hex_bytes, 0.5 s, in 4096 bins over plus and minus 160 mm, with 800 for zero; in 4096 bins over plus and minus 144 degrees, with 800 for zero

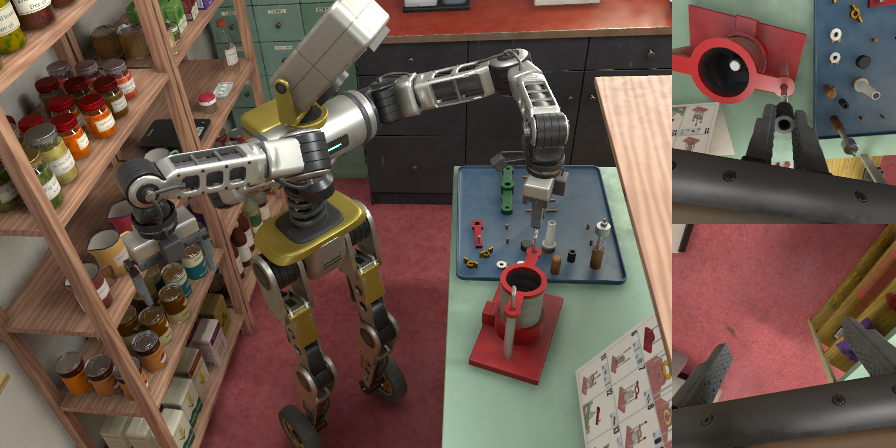R -356 760 766, 0 100 0, 80 0 60, 110. L 309 883 985, 1 100 1, 45 -1 89, 17. Base. Camera 2031, -7 65 75, 99 11 0

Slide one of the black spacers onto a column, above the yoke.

8008008008008008000007FF8039A7800800800E59800800800
